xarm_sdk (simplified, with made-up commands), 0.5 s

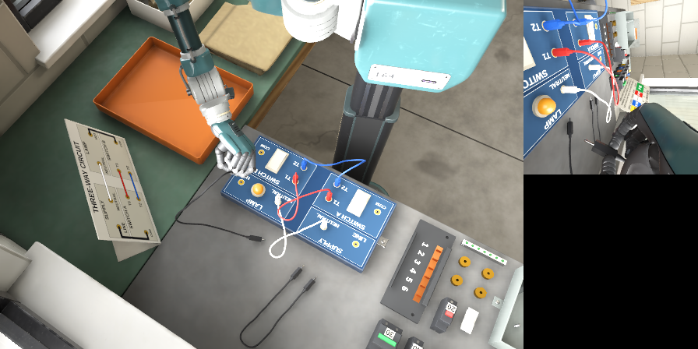R 217 -311 158, 69 -12 -72, 20 98 3, 2, tips 19 35 106, 18 57 108, 6 45 62, -10 44 55, -22 42 50. Base. Camera 634 -102 1113, -41 -13 -90, -21 98 -5
arm.set_servo_cartesian([217.4, -311.4, 157.7, 177.6, 44.0, 166.5])
arm.set_gripper_position(14)
arm.move_thumb(18.8, 34.7, 105.6)
arm.move_index(18.4, 57.3, 107.7)
arm.move_middle(6.4, 45.3, 61.6)
arm.move_ring(-10.3, 43.5, 54.9)
arm.move_little(-22.2, 42.4, 50.2)
base.move(0.0, 0.0, 0.0)

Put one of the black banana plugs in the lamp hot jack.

arm.set_servo_cartesian([203.5, -312.9, 146.6, 178.0, 56.8, 165.6])
arm.set_gripper_position(0)
arm.move_thumb(19.9, 43.9, 100.5)
arm.move_index(20.4, 48.3, 103.7)
arm.move_middle(6.4, 45.3, 62.6)
arm.move_ring(-10.0, 43.7, 55.1)
arm.move_little(-22.3, 42.6, 50.0)
base.move(0.1, 0.0, 0.0)
